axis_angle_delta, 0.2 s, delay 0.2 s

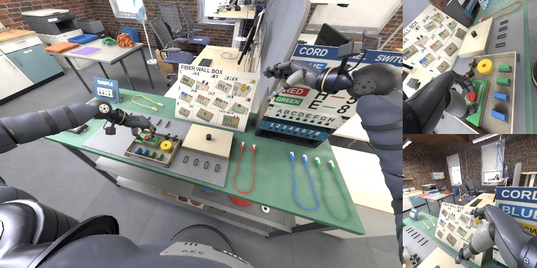R 586 -114 333, 12 75 -65, 95 11 30, 96, tips 15 -12 123, 21 106 124, 4 106 125, -13 107 122, -28 104 102. L 477 368 56, -1 1 -100, -61 79 1, 32, tips 15 -23 124, 24 -70 125, 7 -70 125, -10 -41 63, -22 -39 59. Base. Camera 126 17 565, 64 14 -76, 21 -98 0

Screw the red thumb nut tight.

right position: 0.0 0.0 0.0
left position: 0.0 -0.1 0.1; rotation: 0.00 -0.01 1.00 30.7; gripper: 3.2; thumb: 0.0 0.0 0.0; index: 0.0 0.0 0.0; middle: 0.0 0.0 0.0; ring: 0.0 0.0 0.3; little: 0.0 0.0 0.0
base: 0.0 0.0 0.0
